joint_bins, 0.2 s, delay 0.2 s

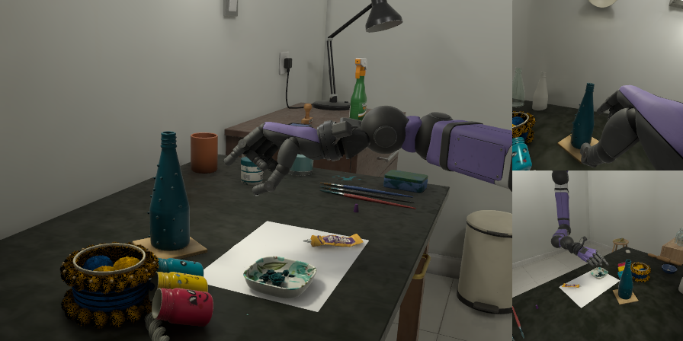R joints 63 9 89 -55 -21 39, 455 -334 150, 67 20 -71, 68 -55 49, 34, tips 15 12 122, 15 85 123, 7 37 87, -9 31 78, -19 32 71. Torso joints 295. Base. Camera 412 545 399, 3 -96 -27, -100 -4 3

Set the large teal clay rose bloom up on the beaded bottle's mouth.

131 126 129 118 133 101 59 128 131 128 128 124 128 128 128 128 128 128 128 128 128 128 128 128 128 128
